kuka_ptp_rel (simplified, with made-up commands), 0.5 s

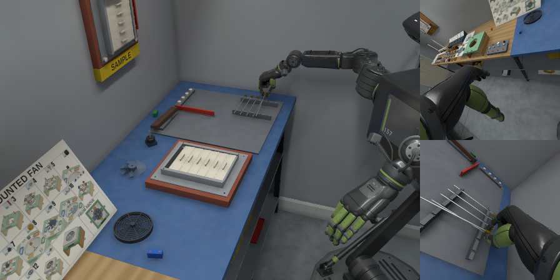R joints 106 128 -107 86 80 -43 -1, 178 -753 866, 7 -6 -100, 76 -64 9, 0, tips 15 35 124, 16 57 125, 7 43 65, -9 41 58, -20 38 54. L joints 95 66 -71 124 74 -89 57, 439 250 1061, 0 0 -100, -100 0 0, 96, tips 15 12 123, 21 -106 124, 4 -106 125, -13 -107 122, -28 -104 102. Torso joints 380. Base. Camera 932 757 1744, -25 -79 -56, -95 32 -3

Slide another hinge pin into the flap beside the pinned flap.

R: PTP_REL {A1 1.89, A2 -15.38, A3 -5.29, A4 -0.47, A5 -8.58, A6 -3.12, A7 20.92}
L: PTP_REL {A1 -0.08, A2 0.12, A3 -0.01, A4 0.09, A5 -0.04, A6 0.10, A7 -0.01}
